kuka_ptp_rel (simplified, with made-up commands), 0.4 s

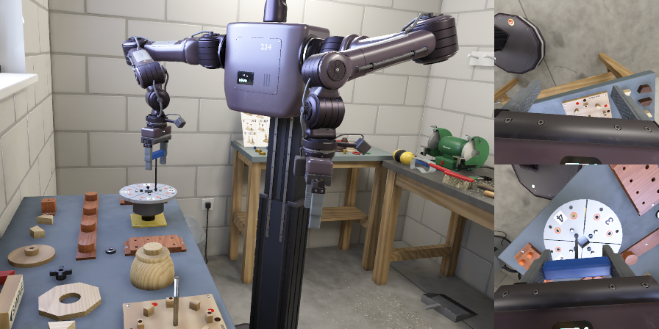R joints 78 78 -99 138 -78 -18 -139, 280 -266 199, 0 0 -100, 95 31 0, 79. L joints 121 68 -133 105 -73 7 66, 439 380 253, 0 0 -100, 84 54 1, 110. Torso joints 914. Base. Camera 1192 745 552, -79 -56 -25, -59 80 7

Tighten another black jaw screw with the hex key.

R: PTP_REL {A1 -0.17, A2 0.01, A3 0.09, A4 -0.25, A5 0.04, A6 0.25, A7 28.31}
R: GRIP(69.3)
L: PTP_REL {A1 -0.07, A2 -0.02, A3 -0.02, A4 -0.02, A5 0.08, A6 -0.03, A7 0.01}
